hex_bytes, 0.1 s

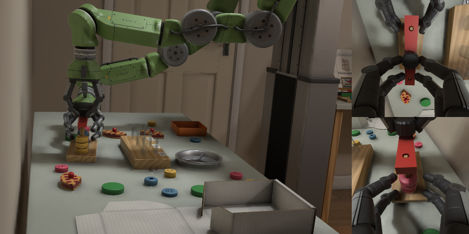R -259 369 1407, 10 53 -84, -99 0 -12, 47, tips 18 -32 147, 18 32 147, -18 32 146, -18 -32 147. L -243 286 1323, 0 100 0, 99 0 14, 26, tips 19 21 147, 18 -21 147, -18 -17 145, -18 15 145. Base. Camera 418, 1 21 98, 100 -7 0

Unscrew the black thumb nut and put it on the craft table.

8008008008008008009F180080080080080080080080080080080080080582C7FF802800557E998007E87FA80080F7FA80081D7F58007E47F4800800800
